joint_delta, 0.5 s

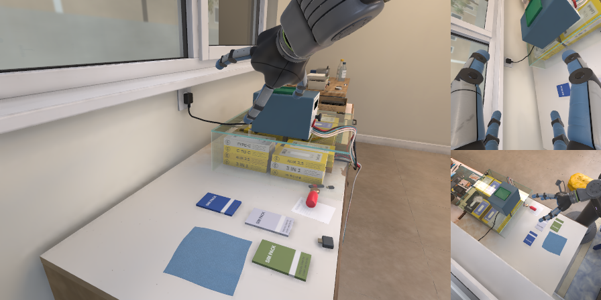R joints -64 2 -39 122 87 -28 133, 575 137 356, 89 -10 -45, -37 43 -82, 150, tips 0 -86 147, 86 0 147, 0 86 147, -86 0 147. Camera 87 384 424, 87 -31 -38, -33 -94 1

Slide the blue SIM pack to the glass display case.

R756656722404250697161500i500500500r500500500
